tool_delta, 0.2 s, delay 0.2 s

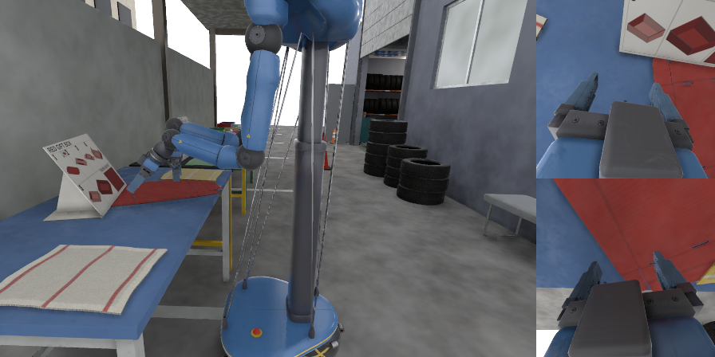R -405 336 1260, 0 100 0, -22 0 98, 94. L -493 314 1033, -63 77 -13, -21 -1 98, 94. Base. Camera 1232, 1 26 97, 100 -3 0

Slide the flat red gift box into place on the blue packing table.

R500500500 L500500500 B500445500
